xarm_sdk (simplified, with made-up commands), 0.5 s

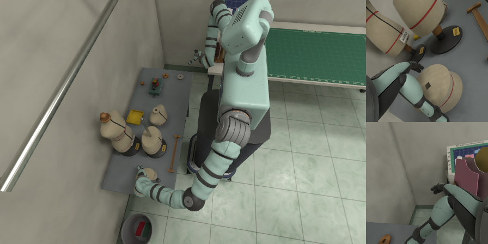R 278 -475 221, 78 -17 -60, -21 -98 0, 81, tips 13 -26 94, 18 104 95, 4 105 95. L 435 371 56, -4 4 -100, -65 76 6, 81, tips 13 25 95, 18 -103 95, 4 -104 96. Base. Camera 155 519 1134, 10 -45 -89, -99 -16 -2
right.set_servo_cartesian([277.9, -474.6, 221.4, -179.8, -52.9, -12.4])
right.set_gripper_position(850)
right.move_thumb(12.5, -26.1, 94.5)
right.move_index(17.8, 104.2, 94.6)
right.move_middle(3.7, 105.0, 95.3)
left.set_servo_cartesian([434.6, 370.5, 56.3, 176.8, -0.3, -139.5])
left.set_gripper_position(850)
left.move_thumb(12.9, 24.8, 95.3)
left.move_index(17.9, -102.8, 95.4)
left.move_middle(3.7, -103.6, 96.5)
base.move(0.0, 0.0, 0.0)

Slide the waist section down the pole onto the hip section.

right.set_servo_cartesian([278.0, -474.7, 221.3, -179.8, -52.9, -12.4])
right.move_thumb(12.4, -26.3, 94.3)
right.move_index(17.9, 104.2, 94.6)
right.move_middle(3.7, 105.4, 95.2)
left.set_servo_cartesian([434.6, 370.5, 50.3, 176.8, -0.2, -139.5])
left.move_thumb(12.1, 24.6, 94.8)
left.move_index(17.8, -103.0, 95.3)
left.move_middle(3.7, -103.8, 96.4)
base.move(0.1, 0.1, 0.0)
